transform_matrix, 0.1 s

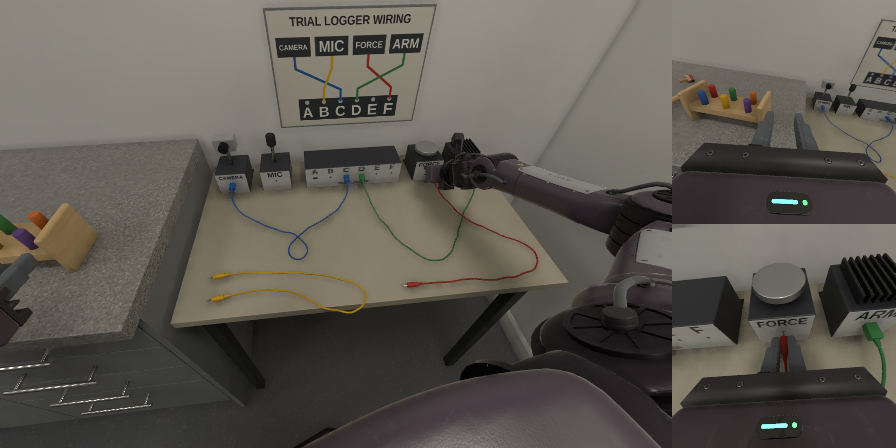R 626 -616 50, 74 -27 -62, -34 -94 0, 10. L 506 261 277, 95 -20 -23, -20 -98 1, 29. Base. Head -26 48. Camera 125 -36 595, 60 -30 -74, -44 -90 0
right matrix: 0.579 -0.344 0.739 0.626 -0.211 -0.939 -0.272 -0.616 0.788 0.002 -0.616 0.050; gripper: 0.010
left matrix: 0.224 -0.205 0.953 0.506 -0.038 -0.979 -0.202 0.261 0.974 0.009 -0.226 0.277; gripper: 0.029
base: 0.000 0.000 0.000
head: -0.459 0.831

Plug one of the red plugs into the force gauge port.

right matrix: 0.577 -0.344 0.740 0.630 -0.211 -0.939 -0.272 -0.617 0.789 0.001 -0.615 0.051; gripper: 0.000
left matrix: 0.223 -0.205 0.953 0.506 -0.036 -0.979 -0.202 0.261 0.974 0.010 -0.226 0.277
head: -0.457 0.831
